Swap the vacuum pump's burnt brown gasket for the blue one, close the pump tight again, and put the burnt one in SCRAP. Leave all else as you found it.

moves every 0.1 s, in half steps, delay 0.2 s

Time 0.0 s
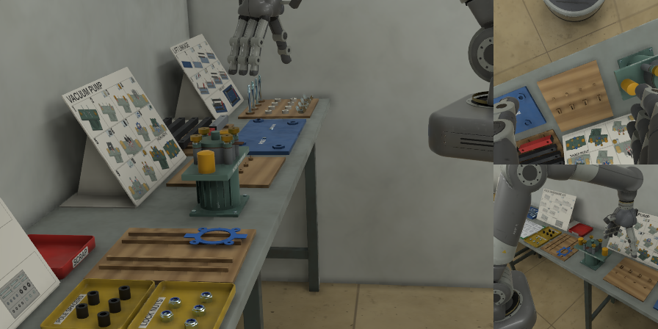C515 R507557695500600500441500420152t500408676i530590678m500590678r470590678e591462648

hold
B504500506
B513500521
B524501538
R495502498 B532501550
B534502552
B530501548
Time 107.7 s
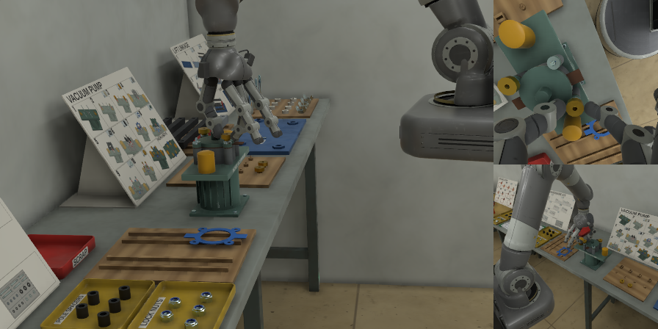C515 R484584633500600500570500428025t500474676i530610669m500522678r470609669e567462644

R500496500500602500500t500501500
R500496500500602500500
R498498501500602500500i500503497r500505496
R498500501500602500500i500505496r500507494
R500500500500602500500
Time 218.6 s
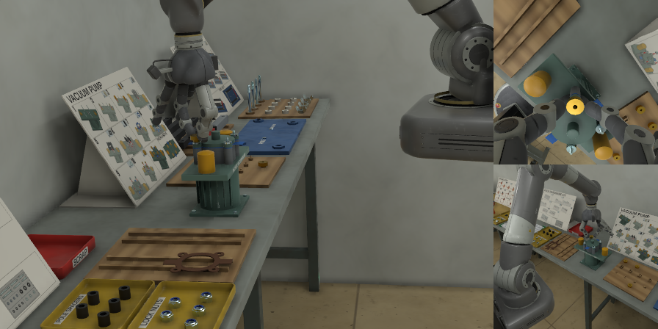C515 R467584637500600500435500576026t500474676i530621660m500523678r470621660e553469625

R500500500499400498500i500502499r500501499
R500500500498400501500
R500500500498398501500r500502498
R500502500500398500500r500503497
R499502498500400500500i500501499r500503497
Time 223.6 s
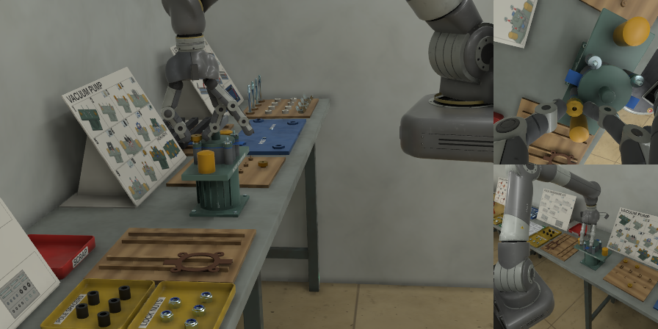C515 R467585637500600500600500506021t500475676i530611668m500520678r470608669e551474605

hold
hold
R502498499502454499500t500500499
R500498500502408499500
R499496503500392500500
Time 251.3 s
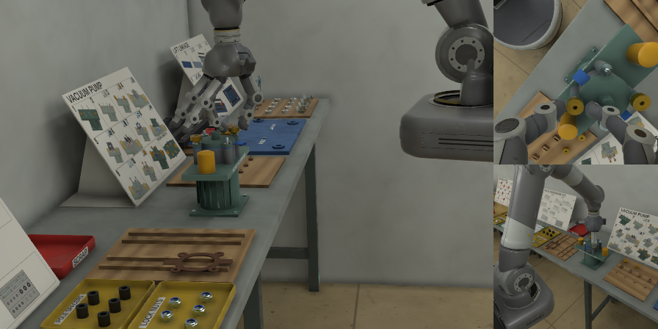C515 R487584650500600500416500445026t500474676i530625657m500524678r470624657e569461639

R502502499500398500500
R500502500500400500500
R500502500499400498500
R503502501499398498500t500505499m500496500
R501502502500398500500t500506499
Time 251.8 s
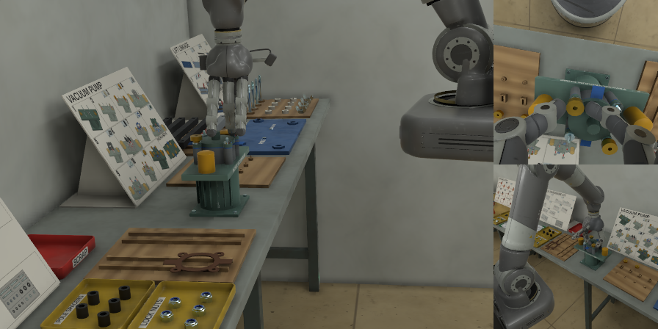C515 R487584650500600500500500400026t500474676i530625657m500524678r470624657e570461644

R500500500500404500500t500503499m500496500
R499500498500440500500m500499500
R502500499500478500500t500503499i500497503m500495498r500496503
R502500499i500494505r500493506
Rt500504499i500493506r500492506
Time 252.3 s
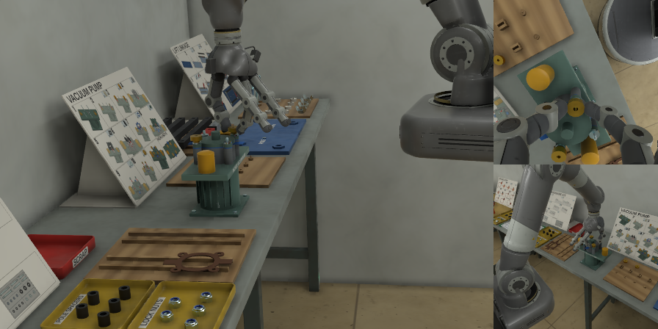C515 R487585650500600500576500435022t500476676i530625657m500521678r470624657e570462648

R500500500500506500500i500494505r500493506
R500498500500542500500i500494505r500492506
R500498500500582500500r500493505
R500500500500598500500i500498501
R500500500500602500500r500496502
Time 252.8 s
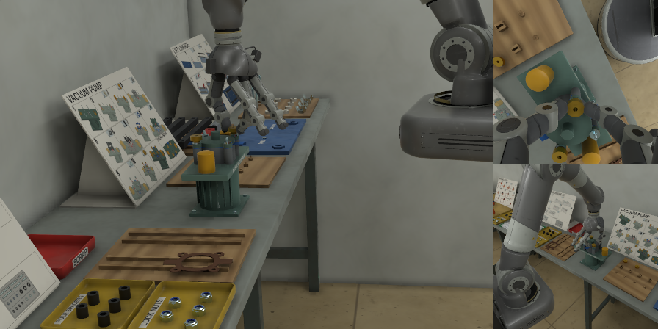C515 R487585650500600500567500426020t500477676i530617664m500520678r470615665e570462648

R500500500500602500500
R499500498500602500500
R500500500500602500500
R498500501500602500500
R498500501500602500500
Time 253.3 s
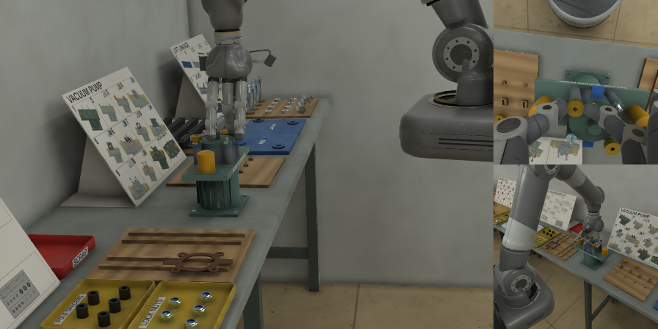C515 R487585650500600500476500403020t500477676i530609669m500520677r470608669e569461643

R500500500500602500500
R500500500500602500500
R500500500500602500500
R498500501500602500500
R498500501500600500500
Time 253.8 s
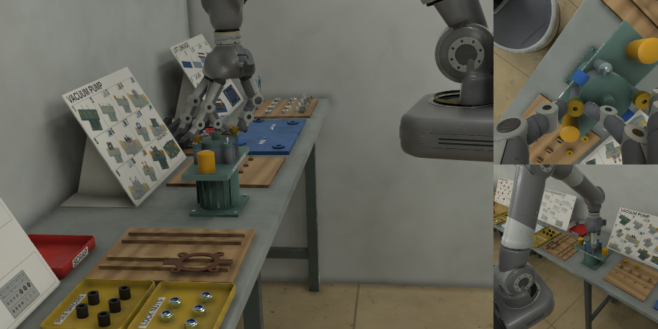C515 R487585650500600500405500468020t500477676i530609669m500520677r470608669e568461639

R500500500502602499500
R500500500500602500500
R498500501500600500500
R500500500500602500500
R500500500501602502500
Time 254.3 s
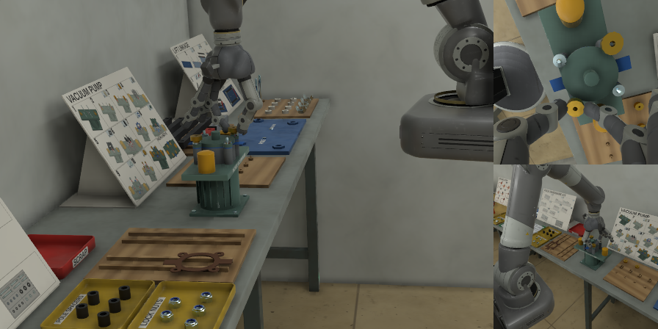C515 R487585650500600500421500562020t500477676i530609669m500520677r470608669e567461634

R501500502501602502500
R501500502500602500500
R500500500500602500500
R501500502500602500500
R501500502500600500500
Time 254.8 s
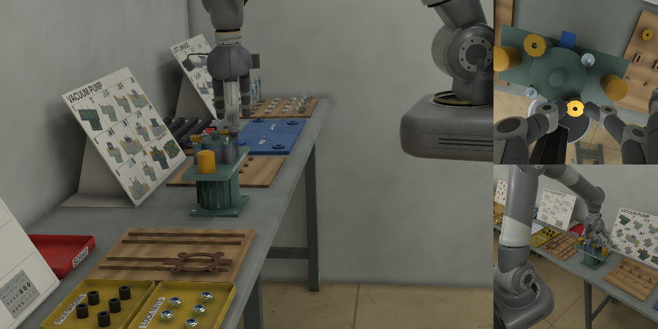C515 R487585650500600500509500600020t500477676i530609669m500520677r470608669e567461630

R500500500502600499500
R500500500502602499500e495506471
R500500500500602500500i500505496m500497499
R500500500500602500500t500502500i500503498m500498500
R501500502500602500500t500499500i500501500m500500499
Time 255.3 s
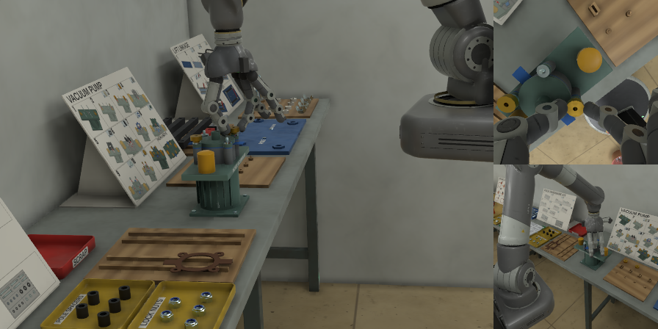C515 R487585650500600500588500547020t500476676i530609669m500520677r470608669e566462624

R500500500500578500500t500498500m500501500
R502500499500536500500
Ri500499501
Ri500498502
hold
